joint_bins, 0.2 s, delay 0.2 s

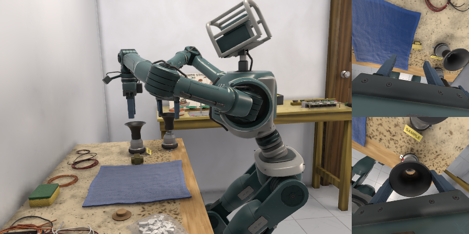R joints 131 35 -113 119 -59 77 -159, 352 -112 159, -1 0 -100, 79 -61 -1, 94. L joints 112 32 -88 91 -71 102 -109, 461 128 218, 0 0 -100, 17 -99 0, 68. Torso joints 260. Base. Camera 185 1216 422, 10 -98 -20, -99 -9 -4

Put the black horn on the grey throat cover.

126 127 127 129 126 126 129 209 128 128 128 128 128 128 128 158 128 128 128 128
